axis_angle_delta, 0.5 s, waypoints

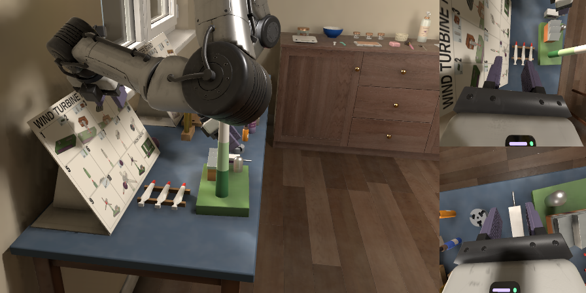R -5 -94 80, -64 -1 -77, -2 100 0, 46. L 240 192 294, -6 -64 -77, -100 9 0, 38. Base. Camera -99 995 581, 11 -90 -43, -99 -13 3

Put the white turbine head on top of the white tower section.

right position: 0.0 0.0 -5.5; rotation: -0.88 -0.47 -0.04 0.4
